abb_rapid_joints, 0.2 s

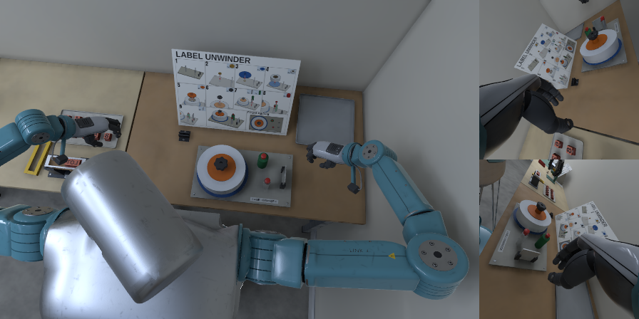R joints 14 108 -33 112 140 -42 -72, 350 -402 187, 0 1 -100, 51 86 1, 18, tips 15 30 124, 21 64 125, 4 63 125. L joints 32 83 -31 136 82 -56 2, 356 257 203, 0 1 -100, -67 75 0, 43, tips 15 -18 124, 21 -76 126, 4 -75 126. Torso joints 373. Base. Camera 34 -185 1077, 32 3 -95, 10 -100 0
T_ROB_R: MoveAbsJ [14.2,108.0,-32.9,112.4,139.7,-42.5,-71.7], vmax, fine, tool0;
T_ROB_R: g_MoveTo 18.2;
T_ROB_R: Set_thumb [14.9,30.4,124.0];
T_ROB_R: Set_index [21.2,63.9,125.4];
T_ROB_R: Set_middle [3.7,63.3,125.3];
T_ROB_L: MoveAbsJ [32.4,82.6,-30.6,136.3,82.0,-56.0,1.9], vmax, fine, tool0;
T_ROB_L: g_MoveTo 42.8;
T_ROB_L: Set_thumb [14.8,-17.8,124.4];
T_ROB_L: Set_index [21.2,-75.8,125.5];
T_ROB_L: Set_middle [3.8,-75.4,125.9];
Set_torso [373.0];
Set_base [0.0,0.0,0.0];

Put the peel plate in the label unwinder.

T_ROB_R: MoveAbsJ [13.3,107.3,-32.2,112.0,138.6,-42.0,-70.9], vmax, fine, tool0;
T_ROB_R: g_MoveTo 18.0;
T_ROB_R: Set_thumb [14.9,30.2,124.0];
T_ROB_R: Set_index [21.2,64.0,125.4];
T_ROB_R: Set_middle [3.7,63.4,125.3];
T_ROB_L: g_MoveTo 42.3;
T_ROB_L: Set_thumb [14.9,-17.8,124.4];
T_ROB_L: Set_index [21.0,-75.3,125.5];
T_ROB_L: Set_middle [3.8,-75.5,125.8];
Set_base [0.1,-0.1,0.0];
